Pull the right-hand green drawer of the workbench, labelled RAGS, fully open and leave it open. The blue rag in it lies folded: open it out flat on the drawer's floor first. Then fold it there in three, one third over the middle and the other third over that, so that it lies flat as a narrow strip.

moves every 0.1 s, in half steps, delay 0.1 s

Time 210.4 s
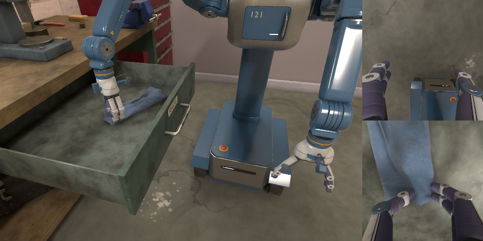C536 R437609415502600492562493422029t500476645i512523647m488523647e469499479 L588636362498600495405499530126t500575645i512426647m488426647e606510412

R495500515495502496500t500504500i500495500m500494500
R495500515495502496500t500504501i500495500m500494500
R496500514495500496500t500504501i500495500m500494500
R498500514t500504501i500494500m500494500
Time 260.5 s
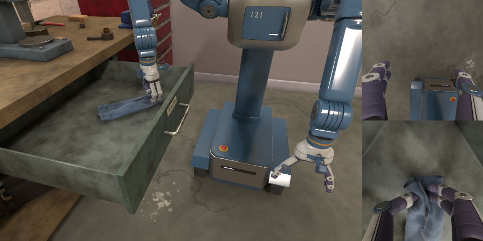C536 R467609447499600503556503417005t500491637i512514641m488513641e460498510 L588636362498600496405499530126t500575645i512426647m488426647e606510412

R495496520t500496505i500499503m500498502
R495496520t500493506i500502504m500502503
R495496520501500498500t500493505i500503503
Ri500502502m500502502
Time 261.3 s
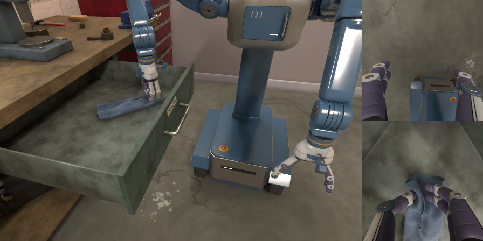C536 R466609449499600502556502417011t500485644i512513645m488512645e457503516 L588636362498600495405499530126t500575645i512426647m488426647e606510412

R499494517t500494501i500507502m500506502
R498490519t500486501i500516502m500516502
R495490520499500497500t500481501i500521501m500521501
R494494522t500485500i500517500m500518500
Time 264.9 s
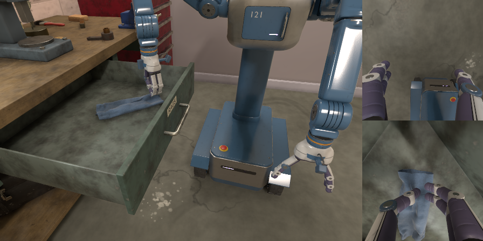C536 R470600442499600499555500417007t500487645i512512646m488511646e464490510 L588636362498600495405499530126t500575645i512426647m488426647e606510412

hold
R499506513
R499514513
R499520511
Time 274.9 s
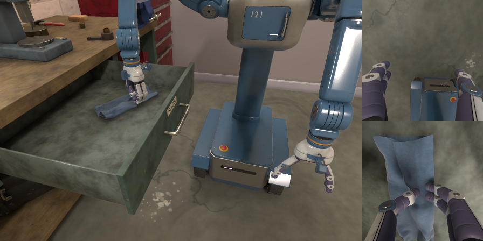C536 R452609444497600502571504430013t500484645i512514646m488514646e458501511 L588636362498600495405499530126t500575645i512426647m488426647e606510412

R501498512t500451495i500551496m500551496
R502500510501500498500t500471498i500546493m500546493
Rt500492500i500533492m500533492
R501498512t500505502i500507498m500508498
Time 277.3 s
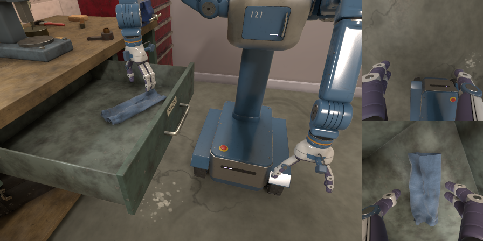C536 R458591445501600503575501434090t500446645i512553646m488553646e460496519 L588636362498600495405499530126t500575645i512426647m488426647e606510412

R491506509498462499500
R490506508498462499500
R489506510498462499500
R489506510500462500500
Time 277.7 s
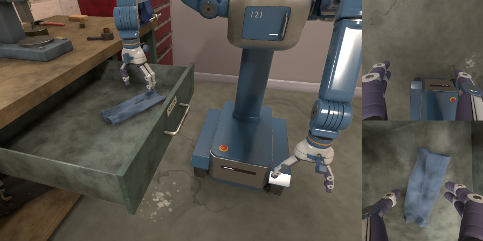C536 R456593444501600503590501456090t500446645i512553646m488553646e460496518 L588636362498600495405499530126t500575645i512426647m488426647e606510412

R489506510500462500500
R490506508500460500500
R491506509499460497500
R491506509499462497500
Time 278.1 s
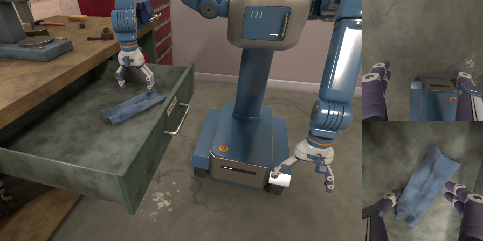C536 R454595443500600502599500484090t500446645i512553646m488553646e460497517 L588636362498600495405499530126t500575645i512426647m488426647e606510412

R490506508500462500500
R490506508500462500500
R491506509500462500500
R491506511498462499500
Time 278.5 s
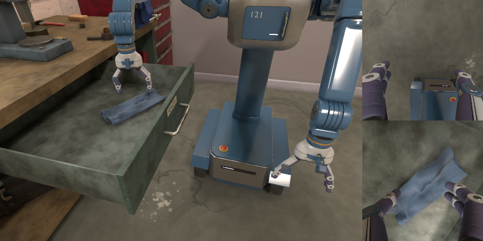C536 R451597442500600502599500515090t500446645i512553646m488553646e460497515 L588636362498600495405499530126t500575645i512426647m488426647e606510412

R489506510498460499500
R490506508499462497500
R491506509500462500500
R491506509500460500500
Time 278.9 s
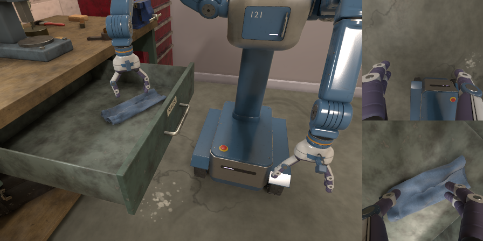C536 R449599442501600501592499539090t500446645i512553646m488553646e459498514 L588636362498600495405499530126t500575645i512426647m488426647e606510412

R490508508500462500500
R490512508498462499500
R491516509498464499500
R493522510500472500500
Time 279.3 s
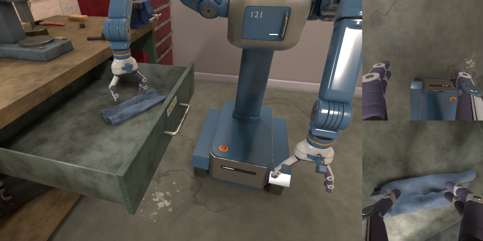C536 R447602441500600500576500565090t500446645i512553646m488553646e459499512 L588636362498600495405499530126t500575645i512426647m488426647e606510412

R496526509500482500500
R499528511
R501526512500498500500
R501516512
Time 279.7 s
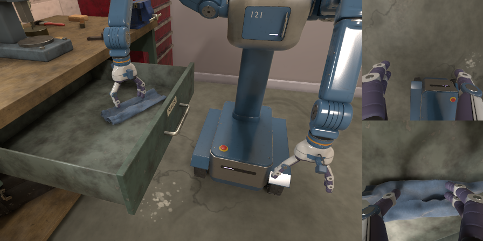C536 R446609441500600500570500572090t500446645i512553646m488553646e459500508 L588636362498600495405499530126t500575645i512426647m488426647e606510412

hold
hold
hold
R506498516500512500500
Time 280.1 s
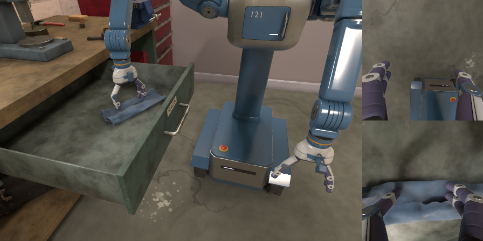C536 R446609441500600501570499572090t500446645i512553646m488553646e459500507 L588636362498600495405499530126t500575645i512426647m488426647e606510412

R510498522500522500500
R512498526500530500500
R515498529501536498500
R514498531501538498500m500499501
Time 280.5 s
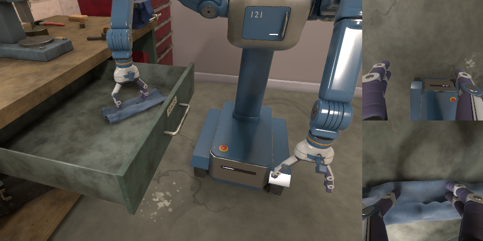C536 R448609443500600500580500560090t500446645i512553646m488553646e458502510 L588636362498600495405499530126t500575645i512426647m488426647e606510412

R516498532500538500500
R515498533500538500500i500499501
R515498533503540499500
R514498533503538499500
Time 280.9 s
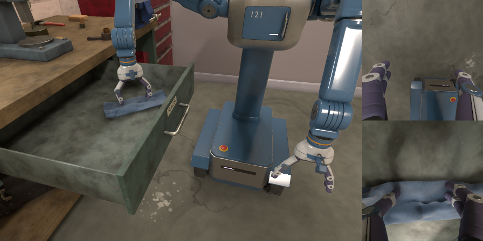C536 R451609447501600500594499534090t500445645i512552647m488552647e455508519 L588636362498600495405499530126t500575645i512426647m488426647e606510412

R515498533504538502500
R515498535504538500500
R515498535506538501500i500501500
R513498534506538501500
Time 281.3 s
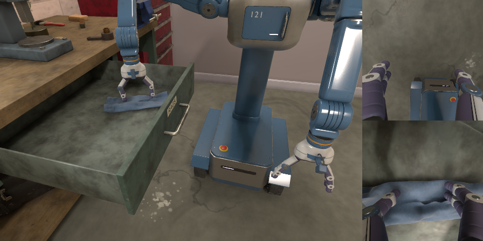C536 R453609450501600502599498512090t500445645i512552647m488552647e454512523 L588636362498600495405499530126t500575645i512426647m488426647e606510412

R515498535507538499500i500501499m500501499
R515498535510538498500
R512498536510536498500
R511496534510532498500t500501501m500501500
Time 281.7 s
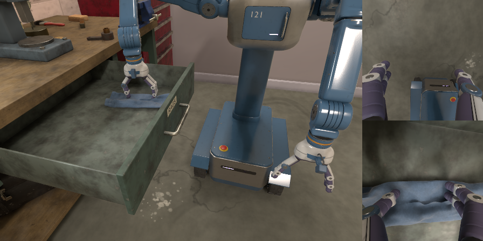C536 R456609453503600507599499484091t500445645i512553646m488553646e454514525 L588636362498600495405499530126t500575645i512426647m488426647e606510412

R508496530507526499500
R505498527505516498500t500502500
Rt500502500
hold
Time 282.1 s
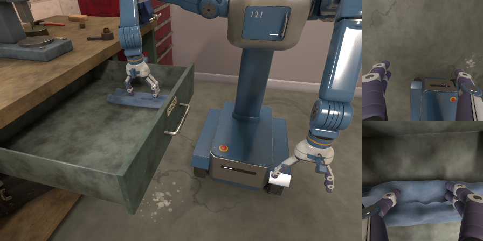C536 R457609455504599510596499472090t500446646i512553646m488553646e454514525 L588636362498600495405499530126t500575645i512426647m488426647e606510412

hold
R500478513501498498500t500512500i500487500m500487500
R500462509501494498500
R499458506498484499500i500488500m500487500
R503468508498472499500t500505500i500488500m500487500
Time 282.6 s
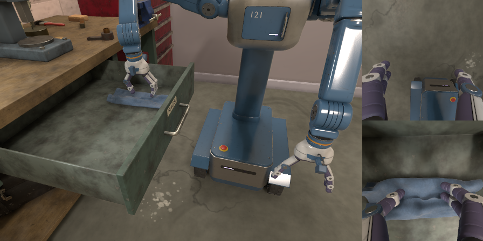C536 R457604454504599510597498477067t500457646i512541646m488541646e455511524 L588636362498600495405499530126t500575645i512426647m488426647e606510412

R502478510497464497500i500488500m500488500
R502482510497462497500t500505500i500488500m500488500
R504486511497462497500t500511500i500489500m500489500
R504488511499462497500t500512500i500495500m500495500
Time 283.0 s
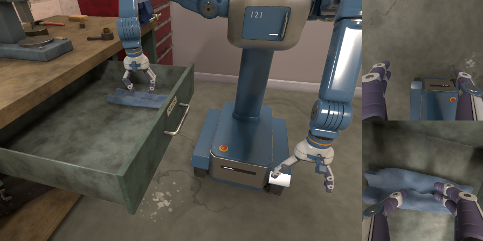C536 R458601452503600509600497503047t500463646i512527646m488527646e456508524 L588636362498600495405499530126t500575645i512426647m488426647e606510412

R504490511499462497500t500512500i500496500m500496500
R502490510499462497500t500506499i500494499m500495499
R504490511497462497500t500518494i500483496m500483496
R504490511496462498500t500505499i500497500m500498500
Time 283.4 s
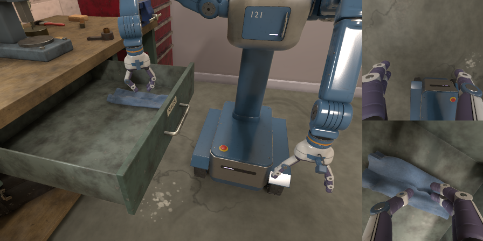C536 R458600451502600509596496527030t500474645i512522646m488522646e456505522 L588636362498600495405499530126t500575645i512426647m488426647e606510412

R504490511496462498500t500513496i500493498m500493498
R504492511499462497500t500494503i500508502m500508502
R504492511499462497500
R502492510499462497500
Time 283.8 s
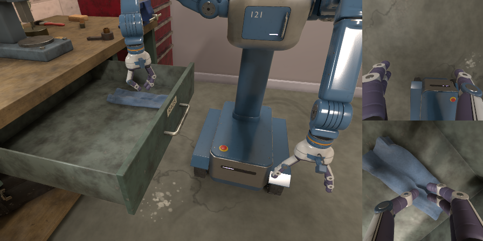C536 R459599450501600507583495555023t500479645i512520646m488520646e457503522 L588636362498600495405499530126t500575645i512426647m488426647e606510412

R502490510497462497500
R504492511497464497500
R504492511496462498500
R504492511498462499500
